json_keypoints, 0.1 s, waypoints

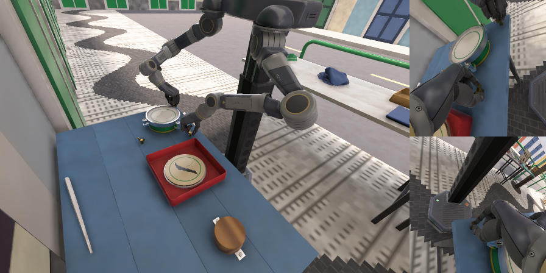R 328 -149 29, 0 1 -100, -85 52 1, 0, tips 16 42 121, 16 61 125, 7 43 73, -9 40 65, -21 39 59. L 338 115 22, 0 0 -100, -64 77 0, 5, tips 15 -32 124, 15 -61 126, 6 -43 74, -10 -40 66, -22 -39 59. Base. Camera 639 748 577, -40 -66 -64, -88 47 7
{"right": {"points": [328.0, -149.6, 149.5, 336.1, -154.1, 29.4, 319.1, -143.6, 29.5], "thumb": [15.8, 42.3, 120.8], "index": [15.9, 60.8, 124.8], "middle": [6.6, 43.3, 73.3], "ring": [-9.5, 40.4, 65.3], "little": [-21.2, 39.2, 59.1]}, "left": {"points": [337.9, 115.3, 142.3, 329.5, 124.9, 22.3, 345.6, 105.5, 22.3], "thumb": [14.9, -32.1, 124.2], "index": [15.4, -61.3, 125.5], "middle": [6.1, -43.4, 74.1], "ring": [-9.7, -40.2, 65.8], "little": [-21.5, -39.2, 59.3]}, "base": [0.0, 0.0, 0.000]}

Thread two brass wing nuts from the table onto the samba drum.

{"right": {"points": [328.2, -149.9, 141.6, 336.3, -154.5, 21.5, 319.2, -144.1, 21.6], "thumb": [15.4, 39.6, 122.3], "index": [16.4, 55.1, 123.2], "middle": [6.6, 43.3, 71.1], "ring": [-10.0, 40.4, 63.2], "little": [-21.2, 39.2, 57.0]}, "left": {"points": [338.9, 115.6, 141.7, 332.2, 123.4, 21.7, 344.8, 107.8, 21.7], "thumb": [14.9, -36.0, 124.2], "index": [16.3, -56.4, 125.5], "middle": [6.0, -43.5, 74.3], "ring": [-10.4, -40.3, 66.2], "little": [-21.1, -38.6, 58.9]}, "base": [0.1, 0.6, 0.000]}
